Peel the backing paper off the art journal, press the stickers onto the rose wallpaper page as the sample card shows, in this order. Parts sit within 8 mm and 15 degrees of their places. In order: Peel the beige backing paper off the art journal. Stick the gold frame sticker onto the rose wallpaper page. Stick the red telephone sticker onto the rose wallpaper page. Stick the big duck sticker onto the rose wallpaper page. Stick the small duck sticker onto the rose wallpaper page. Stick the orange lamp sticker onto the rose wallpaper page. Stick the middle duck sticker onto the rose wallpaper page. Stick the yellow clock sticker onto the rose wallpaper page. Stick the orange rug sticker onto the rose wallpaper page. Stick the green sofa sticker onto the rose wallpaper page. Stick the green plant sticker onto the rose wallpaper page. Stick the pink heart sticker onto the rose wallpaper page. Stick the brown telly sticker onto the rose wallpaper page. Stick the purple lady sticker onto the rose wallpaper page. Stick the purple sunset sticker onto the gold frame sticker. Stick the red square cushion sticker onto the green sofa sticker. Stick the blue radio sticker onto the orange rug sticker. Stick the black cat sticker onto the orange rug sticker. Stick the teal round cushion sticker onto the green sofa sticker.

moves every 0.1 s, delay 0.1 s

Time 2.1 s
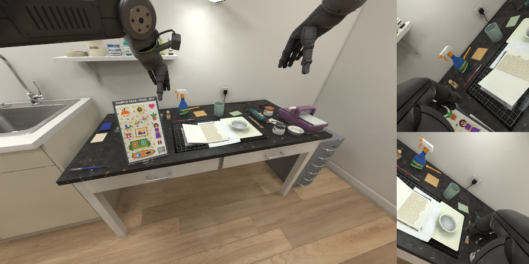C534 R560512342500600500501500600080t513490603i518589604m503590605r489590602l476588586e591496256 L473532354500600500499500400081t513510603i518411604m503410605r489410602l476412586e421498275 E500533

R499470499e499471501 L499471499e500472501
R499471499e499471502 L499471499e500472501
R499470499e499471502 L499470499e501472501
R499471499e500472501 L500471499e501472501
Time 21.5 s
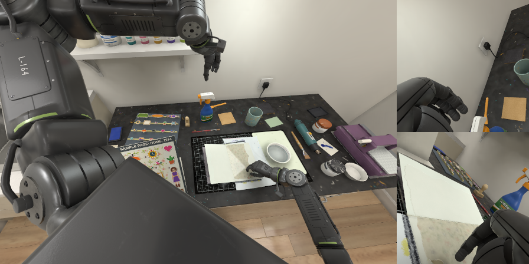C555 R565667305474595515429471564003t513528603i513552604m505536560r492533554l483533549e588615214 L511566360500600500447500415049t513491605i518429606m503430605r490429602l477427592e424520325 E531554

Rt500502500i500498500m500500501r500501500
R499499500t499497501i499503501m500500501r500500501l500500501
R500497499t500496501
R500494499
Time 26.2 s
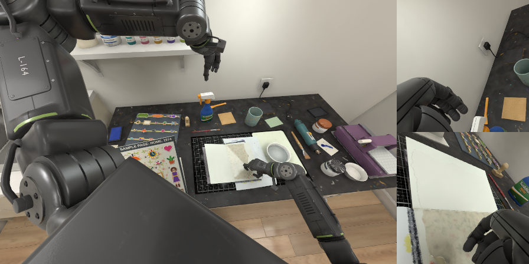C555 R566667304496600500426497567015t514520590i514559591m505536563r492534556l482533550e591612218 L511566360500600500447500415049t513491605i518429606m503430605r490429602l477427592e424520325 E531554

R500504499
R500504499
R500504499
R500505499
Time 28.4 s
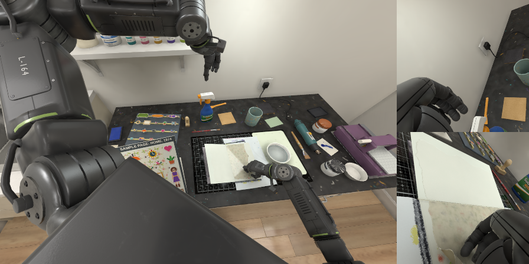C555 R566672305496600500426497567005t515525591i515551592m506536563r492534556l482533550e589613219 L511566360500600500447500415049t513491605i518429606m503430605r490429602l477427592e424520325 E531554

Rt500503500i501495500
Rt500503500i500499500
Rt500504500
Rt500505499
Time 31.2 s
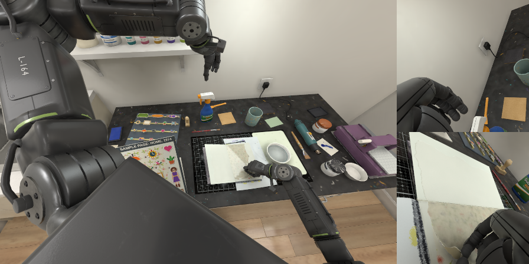C555 R566671304496600500426497567000t514535589i516546591m506538552r491535547l482535543e589613218 L511566360500600500447500415049t513491605i518429606m503430605r490429602l477427592e424520325 E531554

R498493500
R498493501
R498494501
hold
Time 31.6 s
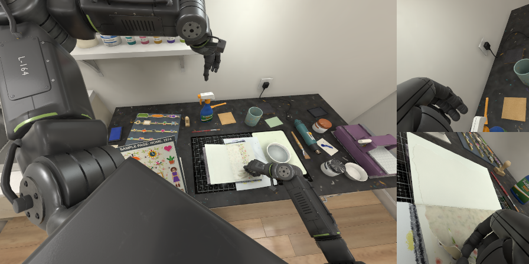C555 R565669305496600500426497567000t514535589i516546591m506538552r492536547l482535543e590613219 L511566360500600500447500415049t513491605i518429606m503430605r490429602l477427592e424520325 E531554

R499498500
hold
hold
R498499500
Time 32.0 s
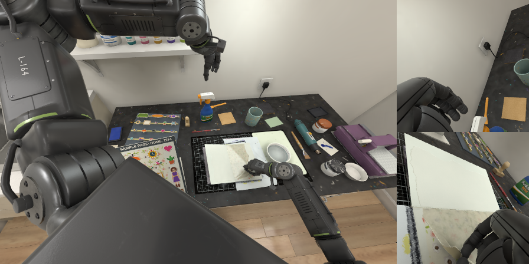C555 R565669305496600500426497567000t514535589i516546591m506538552r492536547l482535543e590613219 L511566360500600500447500415049t513491605i518429606m503430605r490429602l477427592e424520325 E531554

R496499501500501500500
R493499504
R489499506501502500500
R485499508i501495498
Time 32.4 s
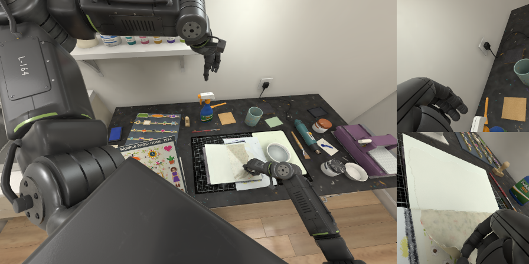C555 R564668306496600500427497568000t514535589i516546590m506538552r492536547l482535543e589613220 L511566360500600500447500415049t513491605i518429606m503430605r490429602l477427592e424520325 E531554

R482499510502503500500
R480499512502503500500
R477499513502503500500
R477498514502503500500
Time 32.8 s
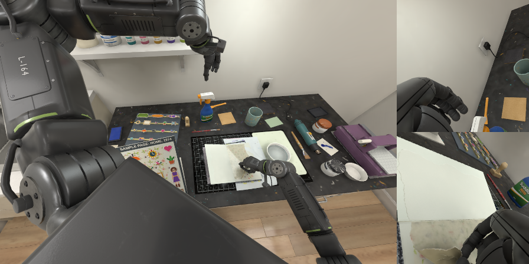C555 R558668310496600502429496570000t514535589i516546591m506538552r492536547l482535543e586615222 L511566360500600500447500415049t513491605i518429606m503430605r490429602l477427592e424520325 E531554

R476498514502503500500
R476498514502504500500
R475498514502504500500
R475498514502504500500
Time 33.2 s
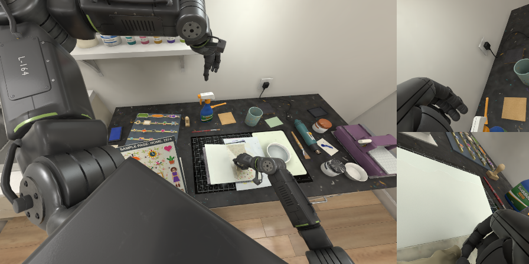C555 R551668314496600503431495572000t514535589i516546591m506538552r492536547l482535543e582616225 L511566360500600500447500415049t513491605i518429606m503430605r490429602l477427592e424520325 E531554

R475497514502504500500
R475497514
R476497514501503501500t501505498
R476496513501503501500
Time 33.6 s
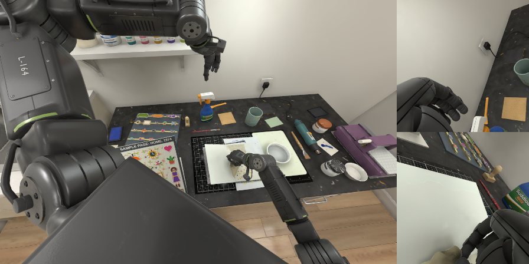C555 R544668319496600505434494575000t514535589i516546591m506538552r492536547l482535543e577617229 L511566360500600500447500415049t513491605i518429606m503430605r490429602l477427592e424520325 E531554

R475496513501504501500
R475495513501504500500i501494497
R475496512501504500500
R475495512501504500500
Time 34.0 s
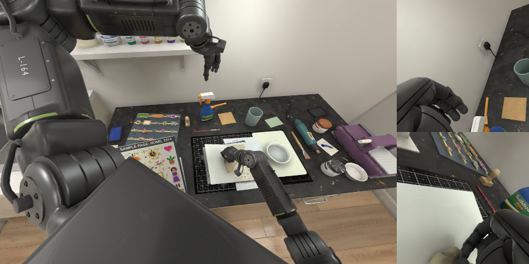C555 R535667324495600506437493577000t514535589i516546591m506538552r492536547l482535543e571618234 L511566360500600500447500415049t513491605i518429606m503430605r490429602l477427592e424520324 E531554

R474494511501504500500
R474493510501504501500
R474493509501504501500
R474493508501504501500
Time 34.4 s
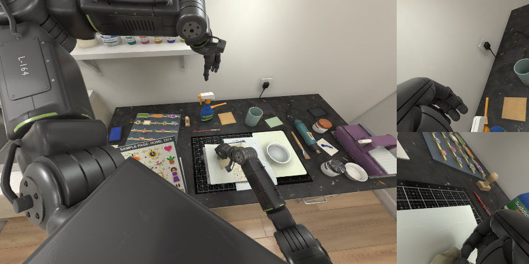C555 R528665327495600506440492580000t514534590i516546591m506538552r492536547l482535543e566619236 L511566360500600500447500415049t513491605i518429606m503430605r490429602l477427592e424520324 E531554

R474493508
R474492507502503501500
R474492507502504501500e486498510
R476489506502504501500e492496511
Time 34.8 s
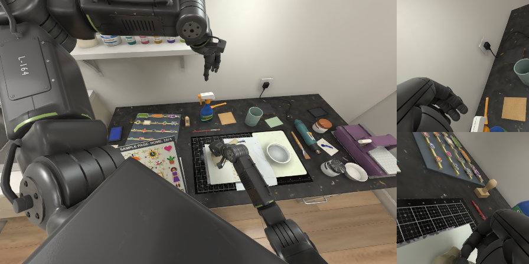C555 R519663331495600507443491582000t514535590i516546591m506538552r492536547l482535543e561619239 L511566360500600500447500415049t513491605i518429606m503430605r490429602l477427592e424520324 E531554

R478485506502504501500e498494513
R484480504503504501500e504494510
R490476502504504502500e506497505
R495473499504504503500
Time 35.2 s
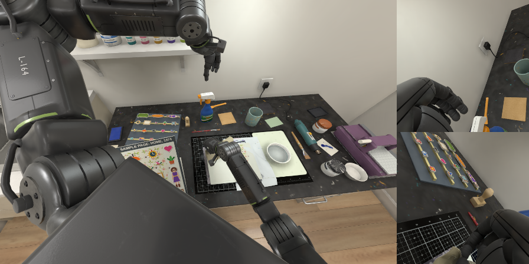C555 R512658333494599510448488584000t514535590i516546591m506538552r492536547l482535543e560617242 L511566360500600500447500415049t513491605i518429606m503430605r490429602l477427592e425520324 E531554

R499472498505504503500
R502471497505504503500
R503471497505504503500
R504471496504504503500
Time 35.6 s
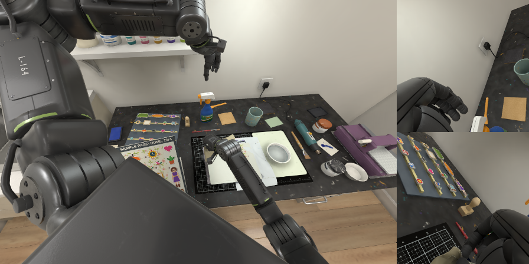C555 R511649333492598516452482586000t514535590i516546591m506538552r492536547l482535543e561618241 L511565360500600500447500415049t513491605i518429606m503430605r490429602l477427592e424519325 E531554

R504473496504504502500
R504477497503503502500
R503481497503503502500
R502488498
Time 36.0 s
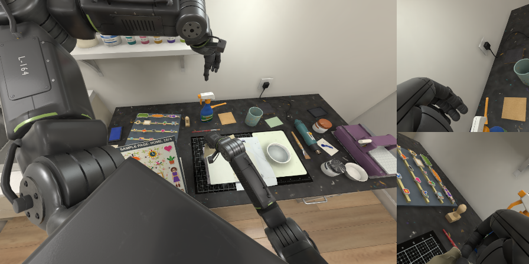C555 R512641333490597520456477587000t514535590i516546591m506538552r492536547l482535543e562619239 L511566360500600500447500415049t513491605i518429606m503430605r490429602l477427592e424519325 E531554

hold
hold
hold
hold
